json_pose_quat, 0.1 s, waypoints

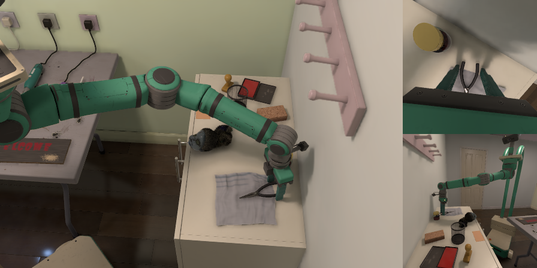R 669 -461 14, 6 -2 -100, -42 -91 -1, 65. Camera 24 -846 1160, 41 49 -77, 76 -65 -1
{"arm": {"position": [0.669, -0.461, 0.014], "rotation": [0.003, 0.976, -0.216, 0.034], "gripper": 0.065}}

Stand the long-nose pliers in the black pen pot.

{"arm": {"position": [0.669, -0.460, 0.014], "rotation": [0.004, 0.976, -0.213, 0.034], "gripper": 0.025}}
